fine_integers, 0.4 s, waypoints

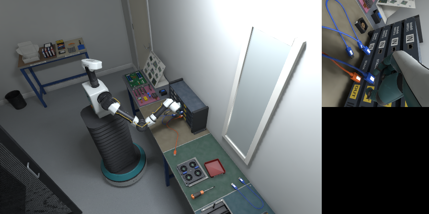R 565 -406 168, 43 -14 -89, 30 95 -1, 20, tips 15 23 124, 15 71 125, 6 43 74, -10 40 66, -22 39 59. Base. Camera -241 -1477 1564, 36 62 -70, 83 -55 -6
56524,-40563,16802,4067,26499,-1037,1951,1498,2270,12400,1531,7094,12539,639,4349,7436,-965,3998,6581,-2161,3947,5914,0,0,0

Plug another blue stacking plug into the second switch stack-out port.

55743,-42500,17110,11409,26649,-2263,1976,1479,2248,12402,1525,7053,12534,635,4398,7385,-967,3989,6578,-2146,3957,5915,-11,9,-1
